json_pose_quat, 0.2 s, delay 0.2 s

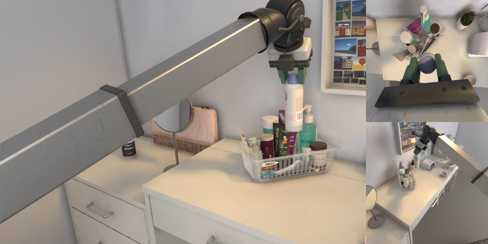R 959 617 322, 28 41 -87, 83 -56 0, 35. Camera 629 -245 509, 3 95 -31, 99 -7 -10
{"arm": {"position": [0.959, 0.617, 0.322], "rotation": [0.122, -0.855, -0.451, -0.227], "gripper": 0.035}}

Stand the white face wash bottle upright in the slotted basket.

{"arm": {"position": [0.969, 0.667, 0.327], "rotation": [0.107, -0.881, -0.399, -0.232], "gripper": 0.000}}
